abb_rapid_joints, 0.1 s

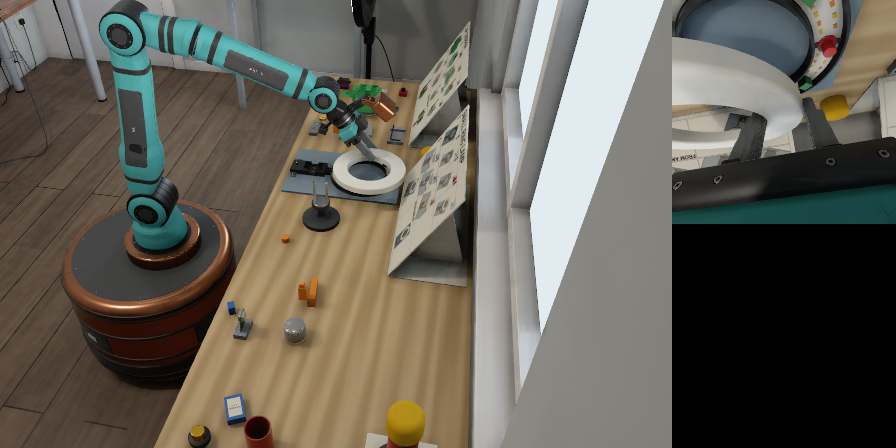R joints 15 1 112 -4 29 5, 756 -189 83, 59 -19 -79, 30 95 -1, 42. Camera 426 -1578 1029, 12 75 -65, 99 -16 0
MoveAbsJ [14.6,1.1,111.9,-4.2,28.7,5.5], vmax, fine, tool0;
g_MoveTo 42.5;

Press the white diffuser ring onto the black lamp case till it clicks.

MoveAbsJ [9.7,0.8,114.6,-10.2,27.1,14.5], vmax, fine, tool0;
g_MoveTo 32.7;
